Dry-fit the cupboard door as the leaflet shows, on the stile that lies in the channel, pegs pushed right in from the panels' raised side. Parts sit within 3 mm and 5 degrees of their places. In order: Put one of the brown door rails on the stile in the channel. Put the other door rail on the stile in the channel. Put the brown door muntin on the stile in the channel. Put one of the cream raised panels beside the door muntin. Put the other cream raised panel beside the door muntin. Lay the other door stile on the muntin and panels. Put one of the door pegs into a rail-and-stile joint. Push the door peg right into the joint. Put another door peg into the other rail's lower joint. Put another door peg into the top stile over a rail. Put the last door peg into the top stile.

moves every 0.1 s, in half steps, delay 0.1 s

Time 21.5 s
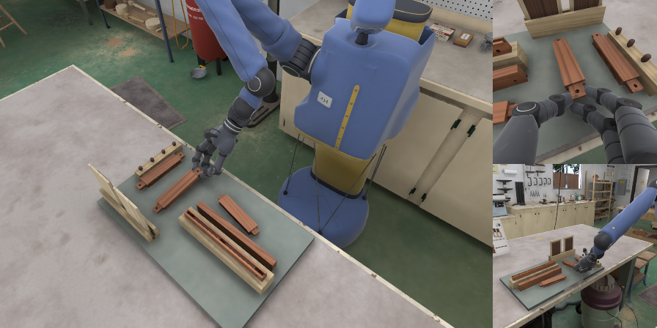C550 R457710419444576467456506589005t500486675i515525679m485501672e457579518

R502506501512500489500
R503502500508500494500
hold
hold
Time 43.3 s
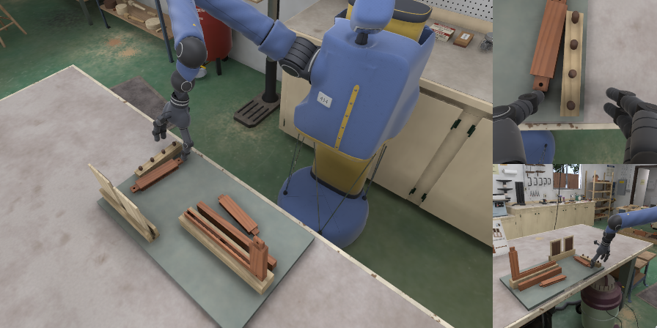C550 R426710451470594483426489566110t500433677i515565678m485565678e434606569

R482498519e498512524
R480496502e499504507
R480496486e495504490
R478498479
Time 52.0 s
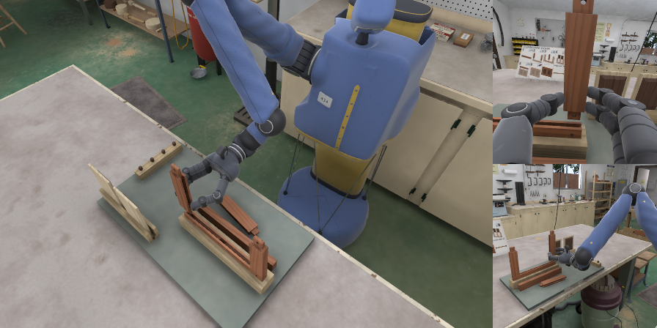C550 R455684374435510425425500566034t500472676i515528678m485528678e465586485

R507512501501498498500e493508499
Re490506505
R504500501
hold
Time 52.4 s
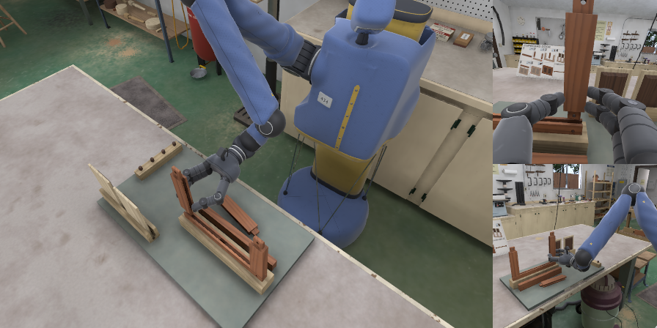C550 R456686374435511425424500565034t500472676i515528678m485528678e466586484

hold
R506496502
R506496502503500500500
hold
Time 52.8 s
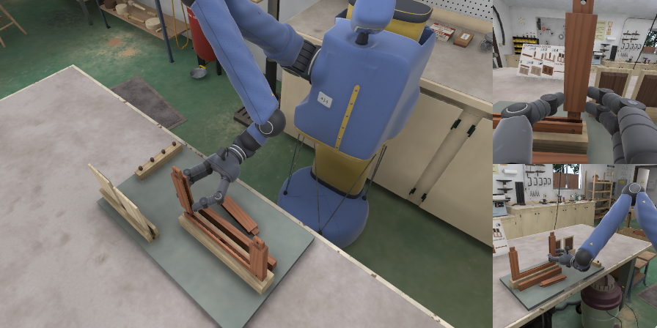C550 R456686374435511424424500565034t500472676i515528678m485528678e466586484

hold
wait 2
R504496501
hold
hold
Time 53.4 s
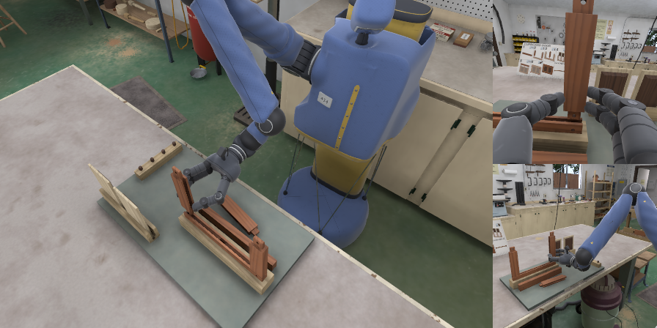C550 R456686374435512425424500565034t500472676i515528678m485528678e465586485

R504498501
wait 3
R504500501
R503504500497500500500
R503508500t500524491i500479493
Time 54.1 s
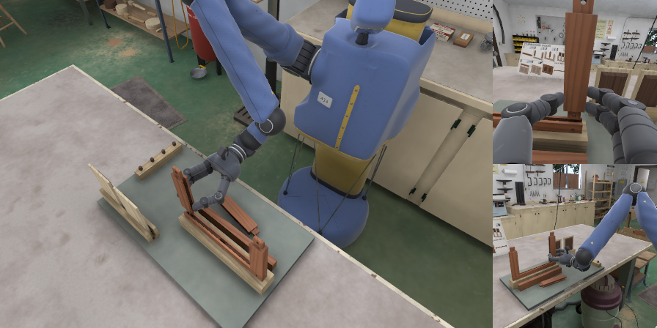C550 R456686374435512425424500565034t500472676i515528678m485528678e465586485

R503514500
R504518501
R504522501
R504524501e504510477
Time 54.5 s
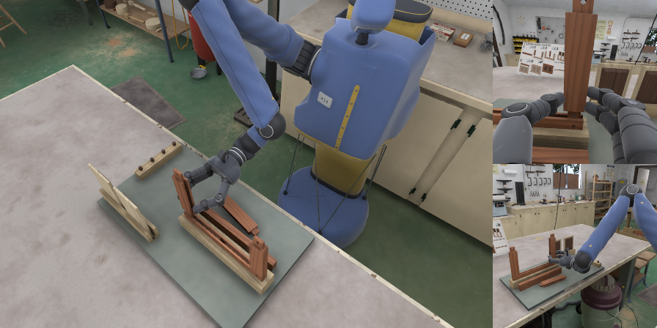C550 R456689374436511424424500565034t500471676i515528678m485528678e466588481

R504522501e515502476
R504510501e510500485
R504500501e500502497
R504498501e493504502
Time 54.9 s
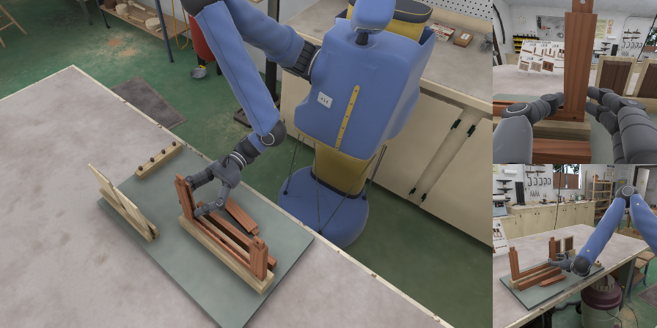C550 R456694374436511424424500565034t500471676i515528678m485528678e469589476

Re490504505
hold
hold
R504500501
hold
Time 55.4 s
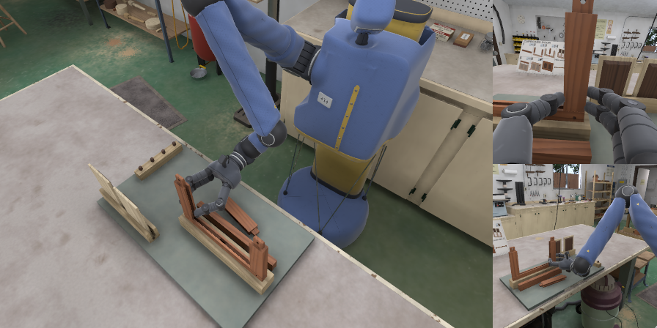C550 R456694374436511424424500565034t500471676i515528678m485528678e469589476

hold
Rt500518494i500484495m500484495
R504498501t500506499i500495499m500495499
Rt500499500i500501500m500501500
Rt500498500i500502500m500502500
